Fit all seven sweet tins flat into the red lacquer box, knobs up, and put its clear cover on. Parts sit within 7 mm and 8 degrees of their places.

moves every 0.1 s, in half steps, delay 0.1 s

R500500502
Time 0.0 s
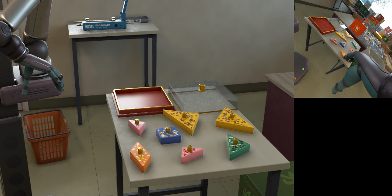C523 R411625560500600500588500547096t515488623i521606624m504606625r487607622l472604602e405544624

B502495500
B508484500
R502500500 B515470500
B521458500
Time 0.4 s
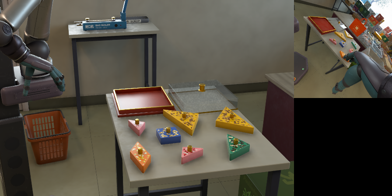C523 R414625558500600500588500547096t515488623i521606624m504606625r487607622l472604602e407544623

B524453500
B522457500
B517467500
B509482500
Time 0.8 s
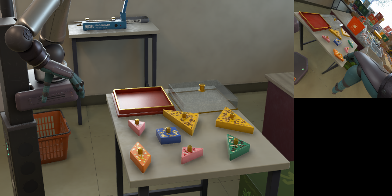C523 R433626545500600500588500547096t515488623i521606624m504606625r487607622l472604602e424544611

hold
hold
hold
hold
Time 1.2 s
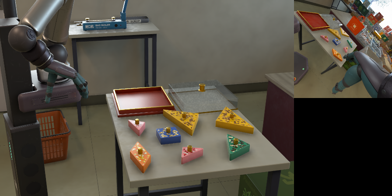C523 R434625544500600500588500547096t515488623i521606624m504606625r487607622l472604602e428544608

hold
hold
hold
hold
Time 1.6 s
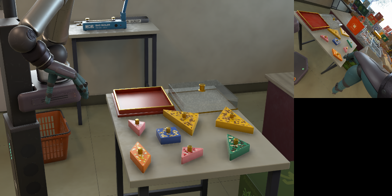C523 R434625544500600500588500547096t515488623i521606624m504606625r487607622l472604602e428544608

hold
Ri501500500r500492501l500499501
Ri502500500m501500500r500462496l502480507
Rm502500500r502437471l505448499
Ri502500500m502500500r502445450l507437472
Rr502471450l505457453
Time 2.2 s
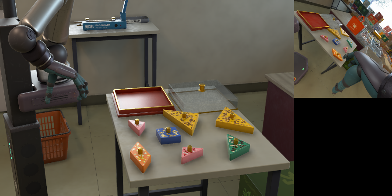C523 R434625544500600500588500547096t515488623i523605624m505606625r487569617l473582609e428544608

Rr501494474l502484460
Rl500499483
Rr501500498l501500497
R507506505t500511501i500485501m500488500r500501496l501501497
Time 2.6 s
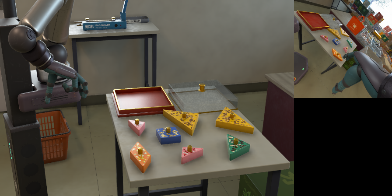C523 R434625544500600500588500547096t515488623i524605624m506606625r490540570l478538563e428544608

R515518513500502500500t500512501
R537532525500504500500t500513501i500487500m500488500r500500498
R562542540500506500500t500512500i500490500m500488500l500500499
R586548556500506500500t500513500i500488500m500488500
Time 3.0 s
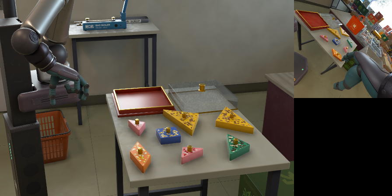C523 R437628545500600500589500546078t515499624i524590625m506595625r490540566l479539560e429544609

R603546566500506500500t500512500i500488500m500488500
R610544572500506500500t500511500i500489500m500488500
R612542573500506500500t500511500i500495500m500488500
R612542573500508500500t500510500i500495500m500493500e518494544
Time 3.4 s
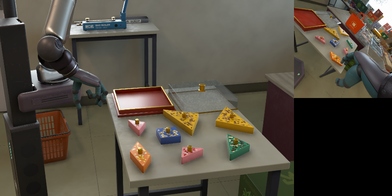C523 R454637556500600501590500543050t515513624i524577625m506580625r490540566l479539560e431542616

R612542573t500502500i500495500m500495500e522498540
R612542573498508498500t500503500i500496500m500497500e524500536
R610542572498506498500t500502499m500497499
R610542574500508498500t501512498i499495499m500494498r500501498l500500498
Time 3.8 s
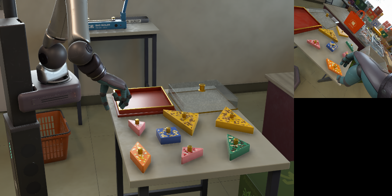C523 R474644569499600500592500539036t515520624i524571626m506572625r490540566l479539560e435542624

R610542572500508500500t500503500i500498500m500498500r500500499l500500499
R612542573t501508499i500495499m500496499r500500498l500500498
R612542571500506498500t499495501i500503500m500503501r500500501l500500501
R612542571500506498500
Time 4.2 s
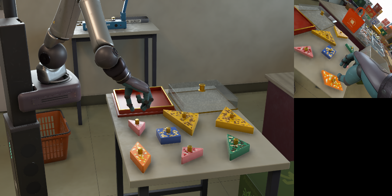C523 R493652581499600500594501535025t516527624i524567625m506568625r490540565l478539559e440543628

R610542572500508498500e551526525
R610542572500508498500
R612540571500508498500
R612540571500506498500
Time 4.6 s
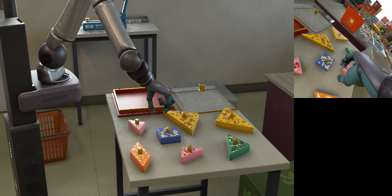C523 R513660594499600501595500531032t515523624i523570625m506570625r490540566l478539560e449547632

R610540572498506498500
R610542572498506498500
R610542572500508498500e562552536
R610540572500508498500
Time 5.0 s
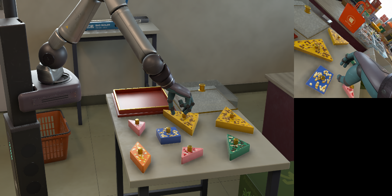C523 R533667607500600500596500527032t515523624i523571625m506570625r490540566l478539560e459554636

R610538572500506498500
R609534570500506498500
R609532570500506500500
R611528569500508500500
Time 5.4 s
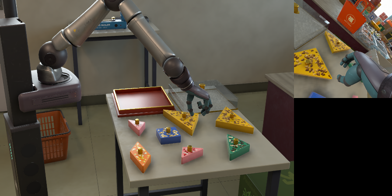C523 R553675620500600500597500523032t515523624i523571625m506570625r490540566l478539560e470565643

R612524571500508498500e550584559
R609518570500508498500
R603514568500506498500
R592512559500506498500
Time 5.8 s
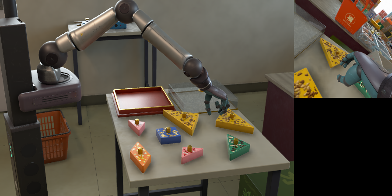C523 R573680632499600501598501519032t515523624i523571625m506570625r490540566l478539560e479579653

R575508549500506498500
R554506535500506498500
R532502523
hold
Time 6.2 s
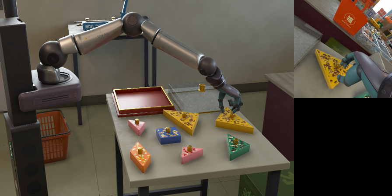C523 R588682642499600500599501515032t515523624i523571625m506570625r490540566l478539560e484593658

R504498504
hold
R498498500
hold
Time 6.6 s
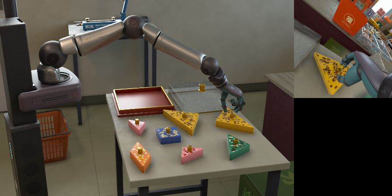C523 R590682643500600500599500514032t515523624i523571625m506570625r490540566l478539560e485596659

hold
R502510502
R504524504
R504532502498502500500
R500528500
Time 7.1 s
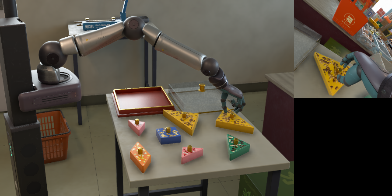C523 R590684644500600500599500515032t515523624i523571625m506570625r490540566l478539560e485597658

hold
R498504500
hold
hold
